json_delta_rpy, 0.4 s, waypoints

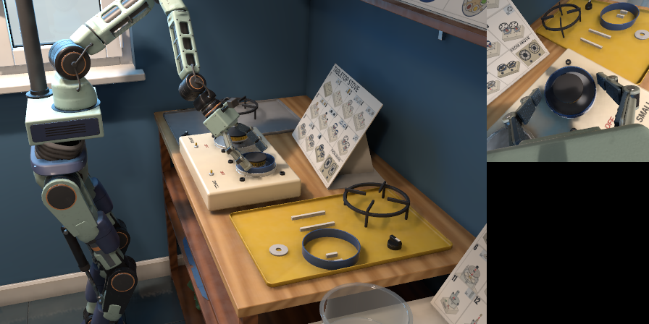R 522 -327 934, 56 -44 -70, -61 -79 0, 125. Base. Camera 50 -1770 1667, 26 86 -44, 96 -29 -1

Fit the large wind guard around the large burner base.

{"arm": {"position": {"x": -0.9, "y": 0.3, "z": 43.7}, "rotation": {"roll": 0.0, "pitch": 0.1, "yaw": 0.0}}, "base": {"forward": 0.0, "left": -0.1, "turn_left": 0.0}}
